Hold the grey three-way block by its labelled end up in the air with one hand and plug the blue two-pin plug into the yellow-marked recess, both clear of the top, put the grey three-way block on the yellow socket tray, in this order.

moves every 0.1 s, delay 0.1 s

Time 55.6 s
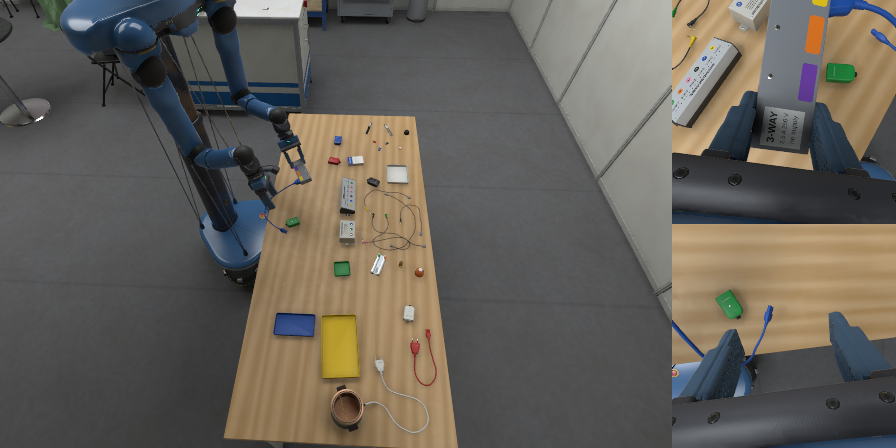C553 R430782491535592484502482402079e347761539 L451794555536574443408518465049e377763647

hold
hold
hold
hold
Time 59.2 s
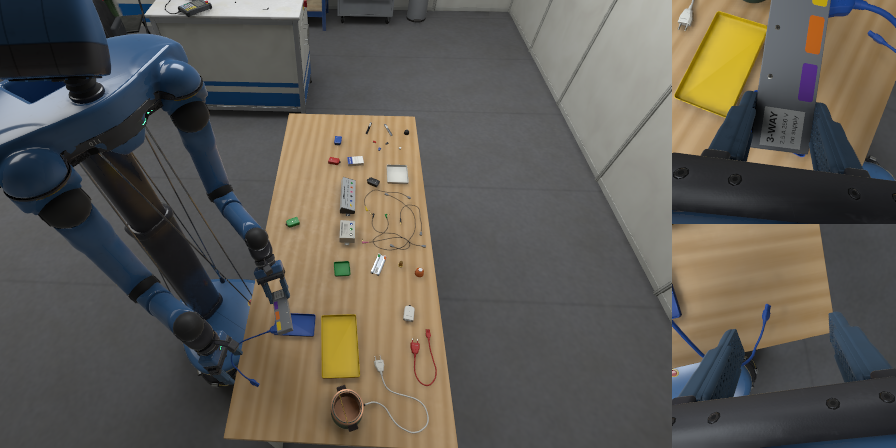C553 R415782321533592480491482402079e338761378 L443794382529574440405518476049e380763482

B523458495
B520463496
B518467496
B516472497
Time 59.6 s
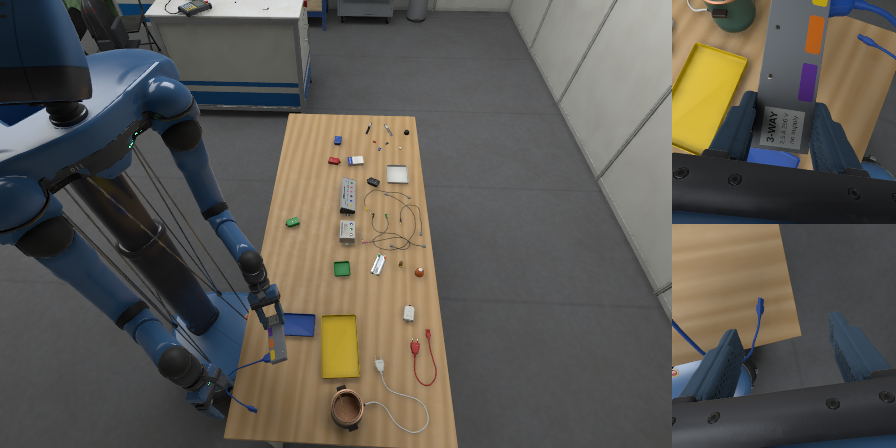C553 R412782301533592480490482402079e336761359 L441794361529574439404518477049e380763462

B513477497
B509482498
B507487499
B504492499
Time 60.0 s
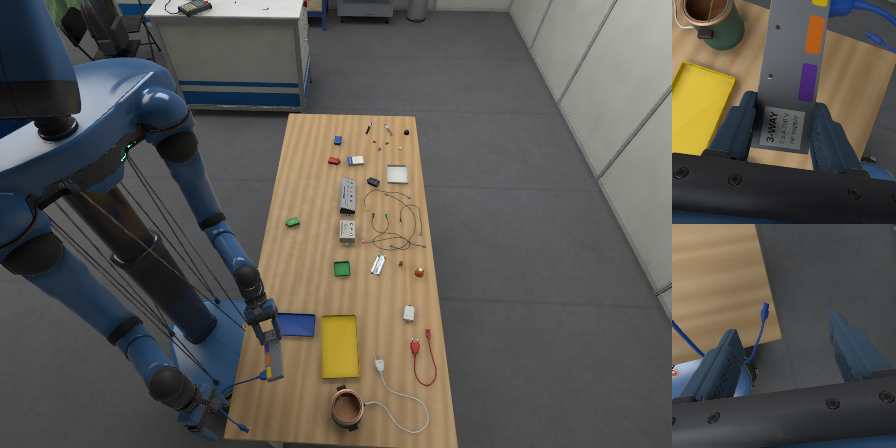C553 R411782291533592479489482402079e335761350 L440794351528574439404518478049e379763453

hold
hold
hold
hold
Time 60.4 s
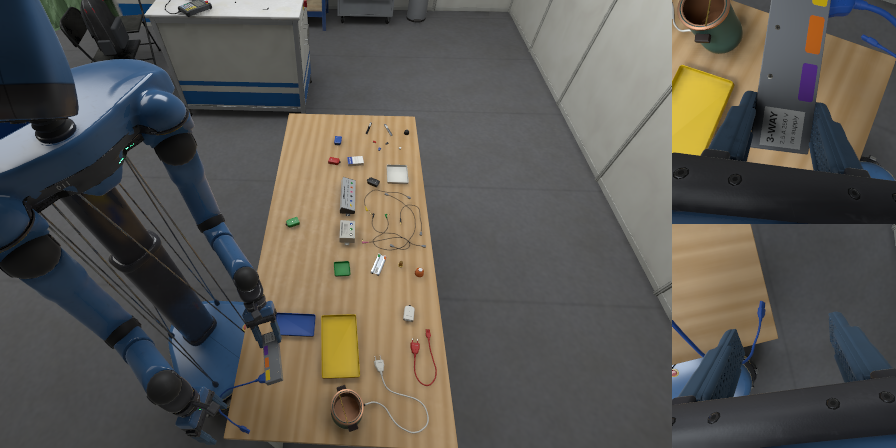C553 R410782290533592479489482402079e335761349 L440794350528574439404518478049e379763452

hold
hold
L510501504500501501500
L522504511501502502500
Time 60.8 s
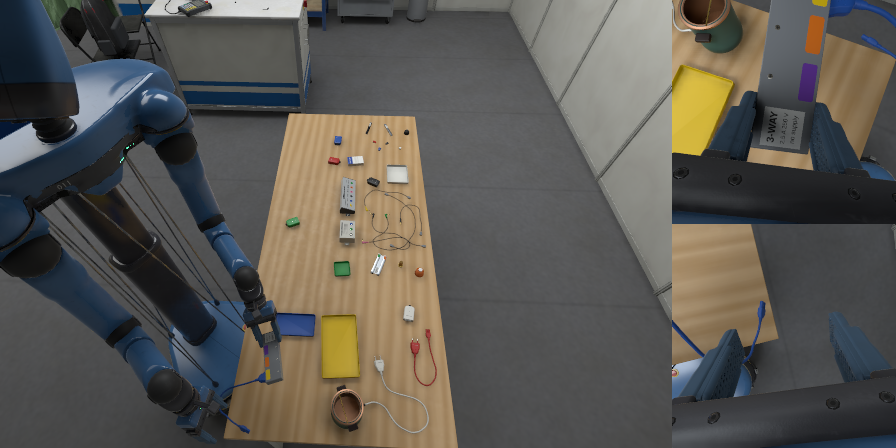C553 R410782290533592479489482402079e335761349 L441795351527574439404518479049e379763451

L533506517502503503500
L541507520503503504500
L545508521503504504500
L545508521503504504500
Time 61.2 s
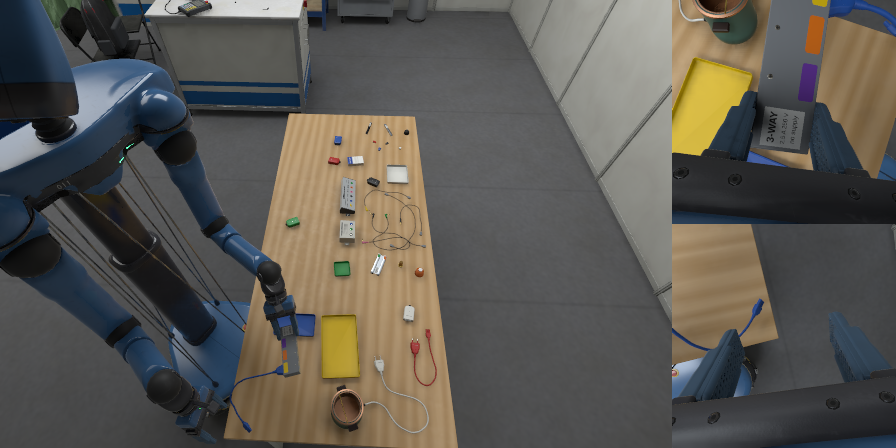C553 R410782290533592479489482402079e335761349 L458798359520578441402513485049e386763445

L544508521503504504500
L544507520503504505500
L544507521504503505500
L544507522504503504500
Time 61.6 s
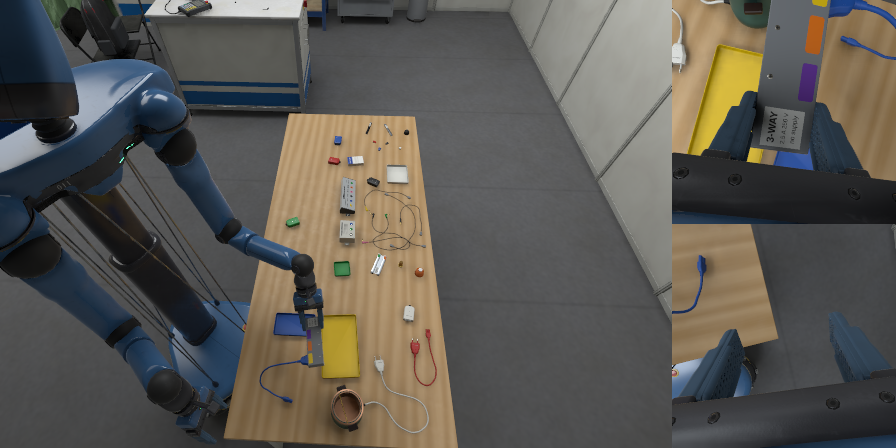C553 R410782290533592479489482402079e335761349 L476801366511582443401507491049e398761440

L544508522503504504500
L543507520503504504500
L536505517502503503500
L526503513502502502500
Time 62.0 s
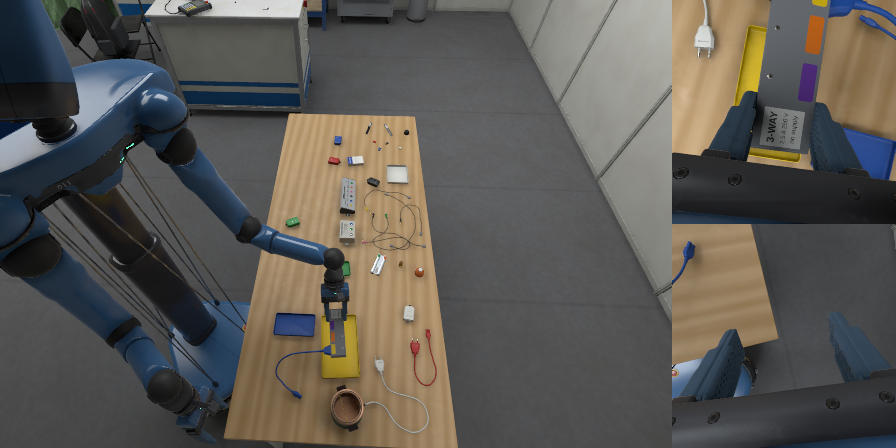C553 R410782290533592479489482402079e335761349 L495805375503585447400501497049e417754436

L513501507
L503499502
hold
hold
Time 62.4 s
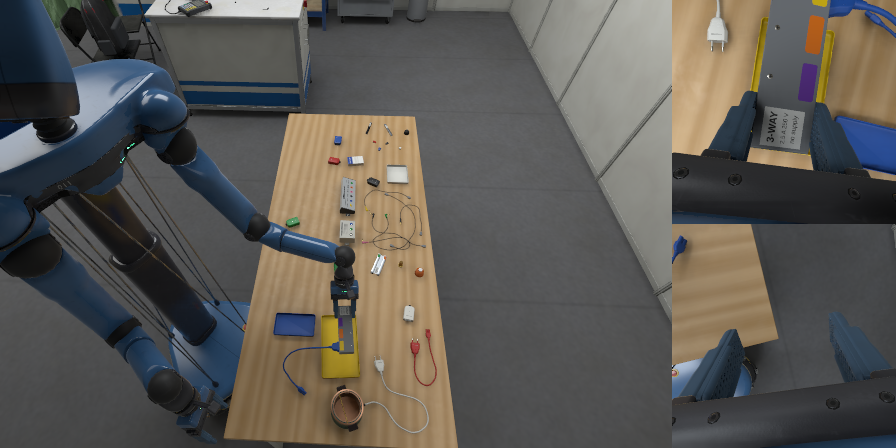C553 R410782290533592479489482402079e335761349 L500806378501586449400500498049e424750435

hold
hold
hold
hold
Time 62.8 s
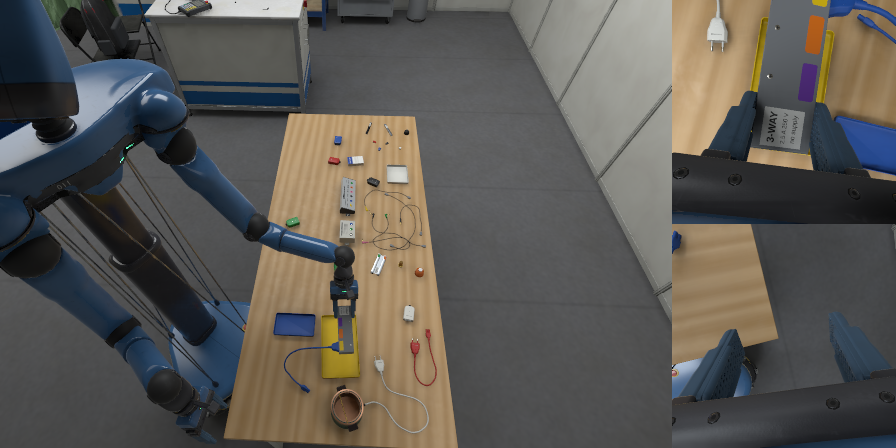C553 R410782290533592479489482402079e335761349 L500806378501586449400500498049e424750435

hold
hold
hold
hold
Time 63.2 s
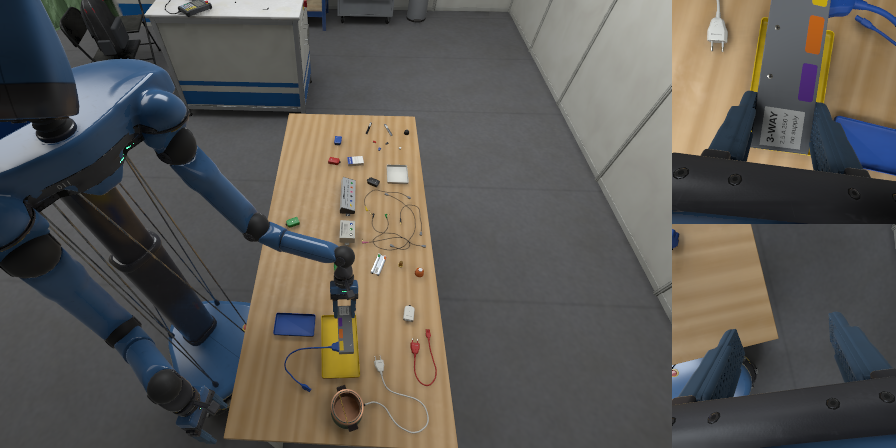C553 R410782290533592479489482402079e335761349 L500806378501586449400500498049e424750435

R500501500 L500501500
R500505500e500506500 L500505500e501505500
R500512500e500513500 L500511500e501512500
R499518500e500518500 L499518500e501518500
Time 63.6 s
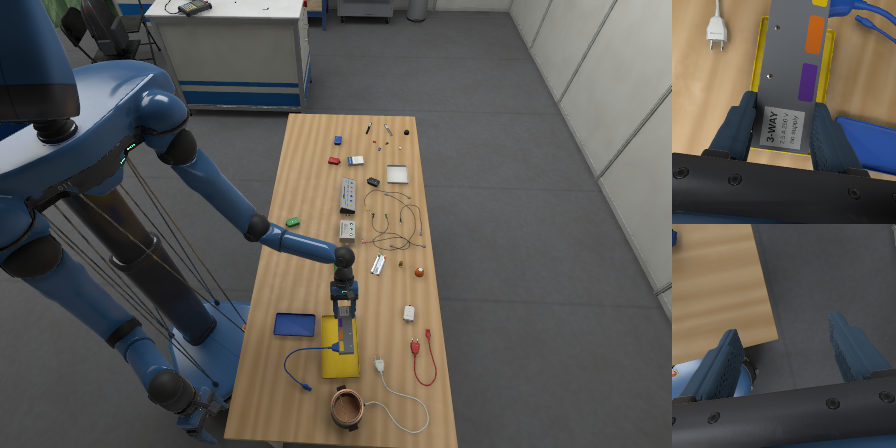C553 R410785290533592479489482402079e335764349 L500809378501586449400500498049e424752435

R500523500e499520501 L500523500e501519500
R500525500e498521501 L500524500e501519500
R500522500e499520501 L500521500e501519500
R500517500e500519500 L500517500e500519500
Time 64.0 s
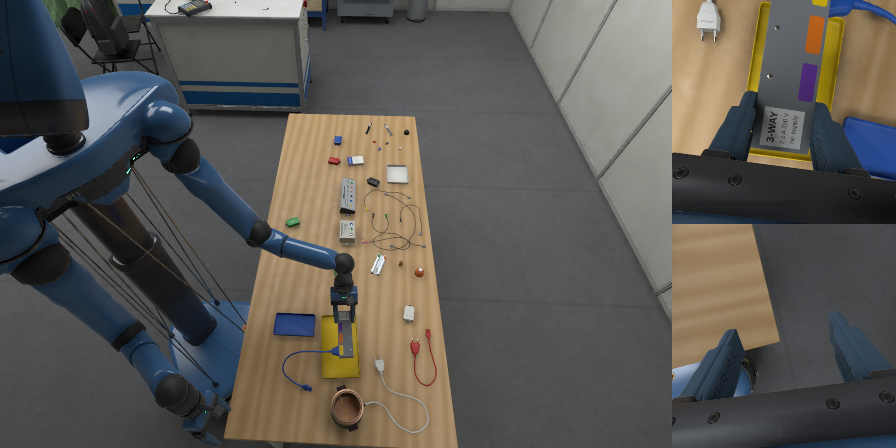C553 R410794290533592479489482402079e334770349 L500818377501586449400500498049e425758435

R499517501e500519500 L499517501e501519500
R499519500e500520500 L499518501e501519500
R500518500e501520500 L500518500e501520500
R500519500e501520500 L500519500e501520500
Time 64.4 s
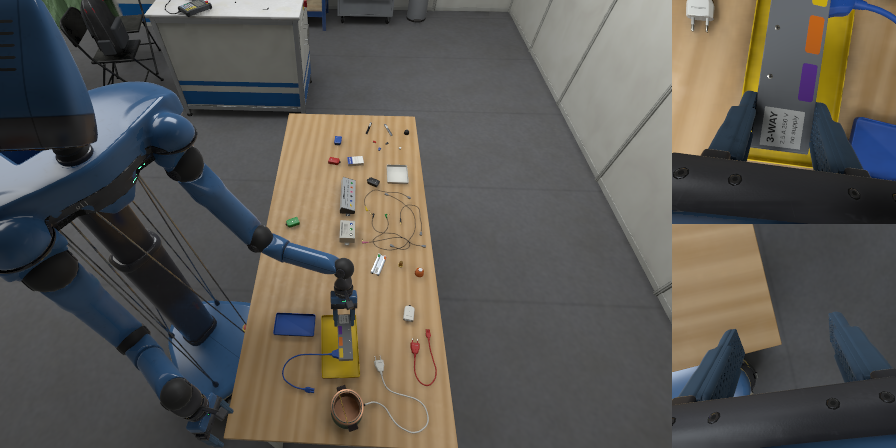C553 R410803290533592479489482402079e334779349 L500826378501586449400500498049e424767435

R500519500e500520500 L500518500e501520500
R500519500e500520500 L500518500e500520500
R500518500e500520500 L500518500e501520500
R499518500e500520500 L499519500e501520500
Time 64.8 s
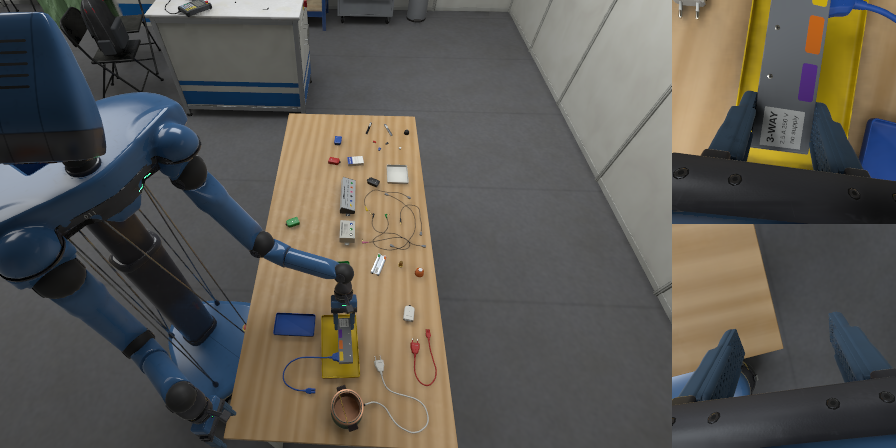C553 R410812290533592479489482402079e334790349 L500836378501586449400500498049e425778435

R499516500e501520499 L499516500e500520500
R500511500e502517498 L500510500e500517500
L500503500
hold
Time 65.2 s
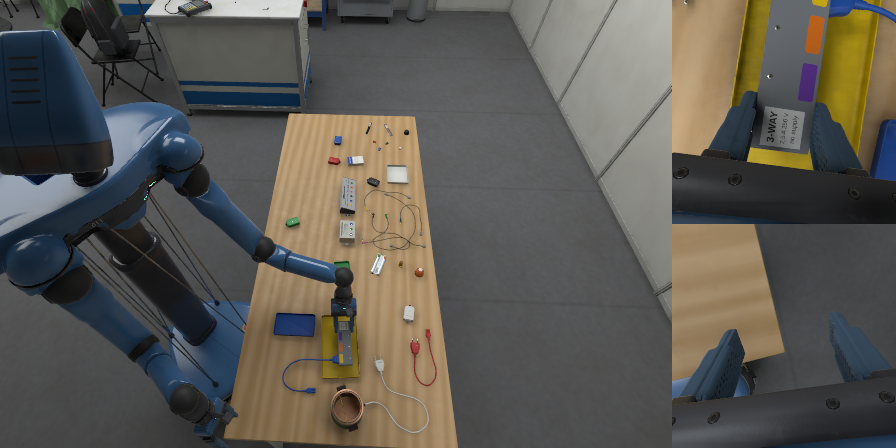C553 R410817290533592479489482402079e335796349 L500841377501586449400500498049e424785435

R499500501
hold
hold
L500503500
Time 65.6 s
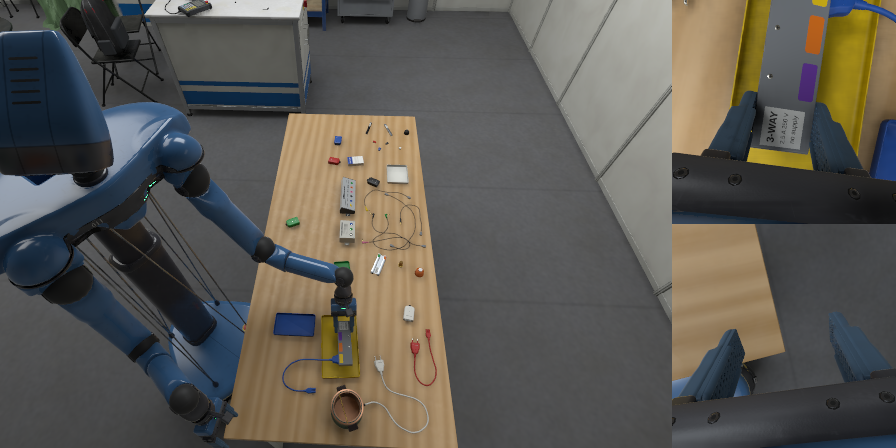C553 R410817290533592479489482402079e335796349 L500841378501586449400500498049e424785435

L500507501
L500510501499501501500
L500511501
L500509501
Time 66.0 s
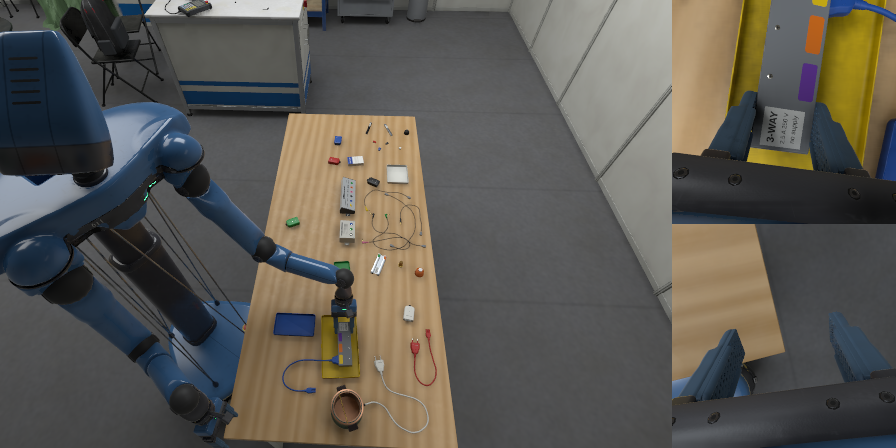C553 R410817290533592479489482402079e335796349 L500844378500585448400499499049e425784435

L500506501
L500503501
hold
hold
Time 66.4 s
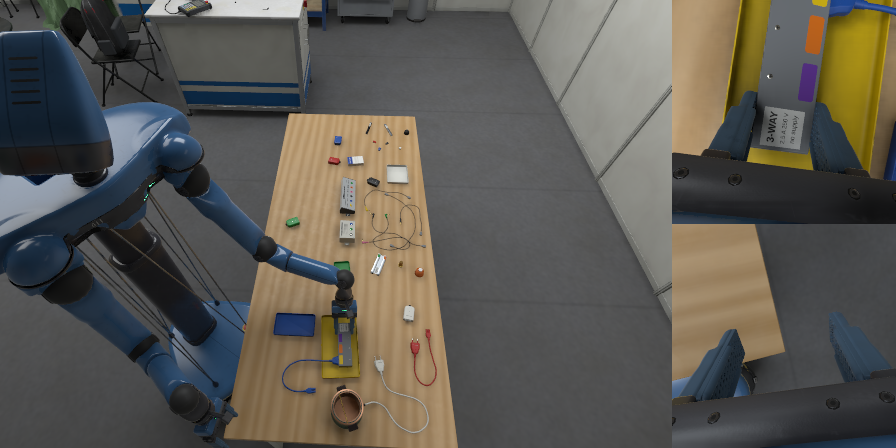C553 R410817290533592479489482402079e335796349 L500846378500585448400499499049e426784435

hold
hold
L499501500501500500513
hold
hold
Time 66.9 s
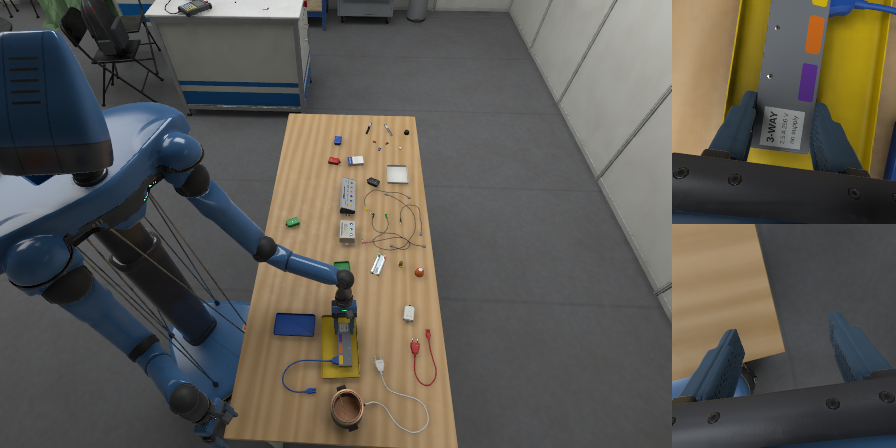C553 R410817290533592479489482402079e335796349 L500846378499585448400499499049e426784435

hold
hold
hold
L500498500
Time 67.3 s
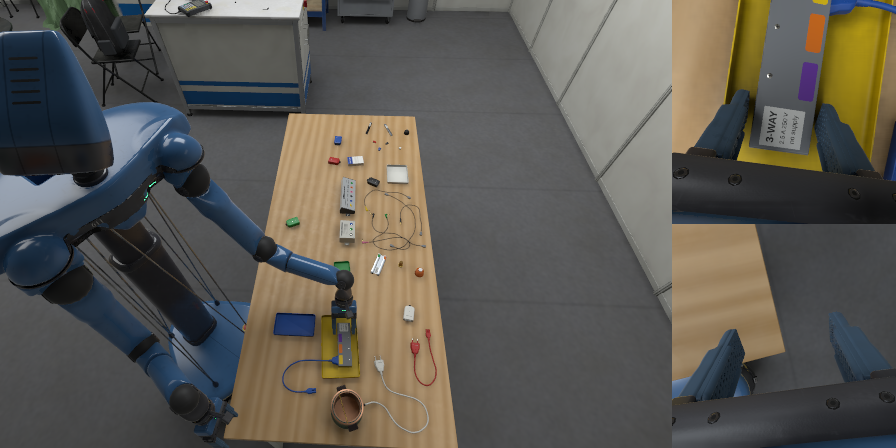C553 R410817290533592479489482402079e335796349 L500847378500586448400499499062e426784435

L500492502
L499484505500500500506
L495473509
L488465512500500500518
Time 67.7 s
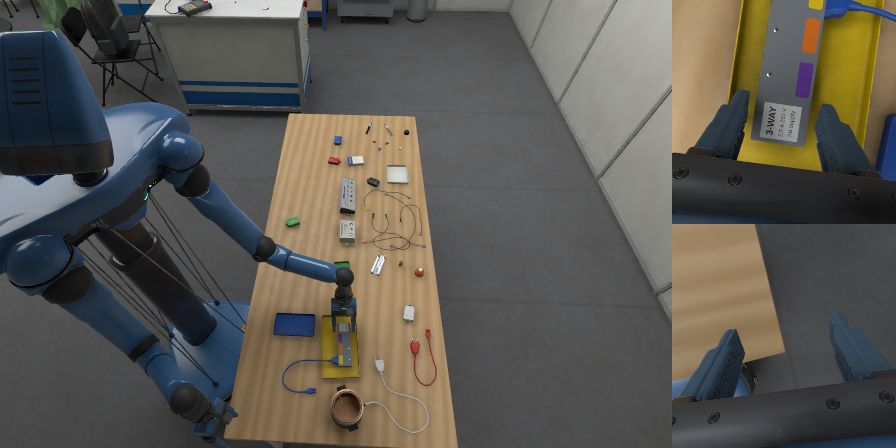C553 R410817290533592479489482402079e335796349 L499840380500586448400499499069e423785436

L479462514
L473462514499500500507
L476468512
L482476509
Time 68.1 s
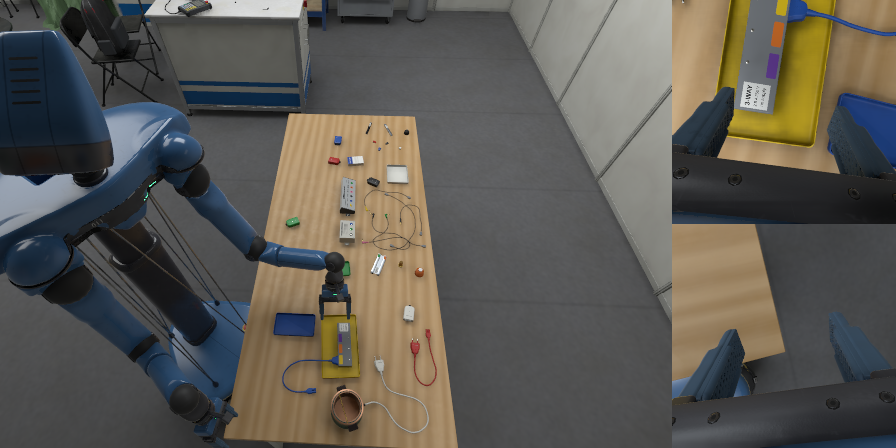C553 R410817290533592479489482402079e335796349 L489824386501585448400500499088e414790440

L490488505
L497497501
hold
hold
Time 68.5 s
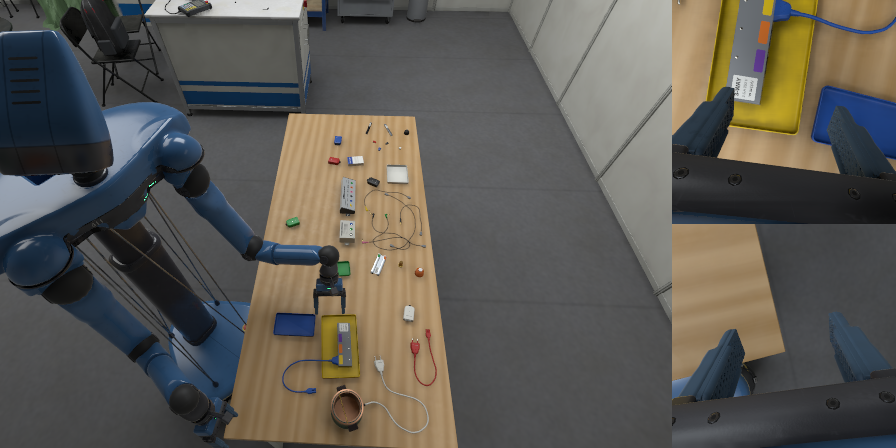C553 R410817290533592479489482402079e335796349 L487821388500585448400499499088e413791441

hold
L499499500
hold
hold
hold
